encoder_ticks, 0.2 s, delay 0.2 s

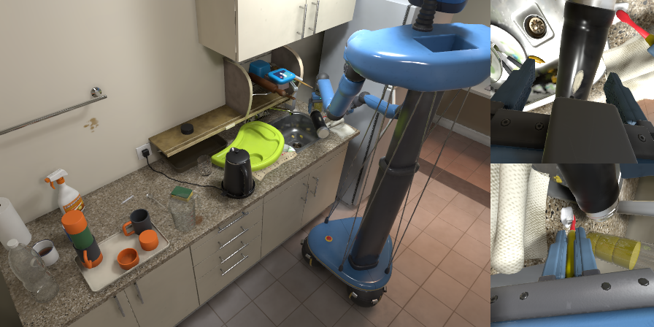R joints -13 13 71 42 -53 29, 585 21 930, 40 64 -66, 35 56 75, 11. L joints -8 21 81 0 -103 0, 557 150 978, 0 0 -100, -14 -99 0, 94. Torso joints 830. Base. Camera -1228 976 2167, 75 -15 -65, -20 -98 0
1902,2193,2855,2521,1444,2373,11,1960,2287,2974,2049,881,2044,94,830,0,0,2048

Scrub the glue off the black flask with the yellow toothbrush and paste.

1908,2184,2867,2515,1435,2374,1,1944,2333,2837,2048,974,2071,94,830,0,0,2048
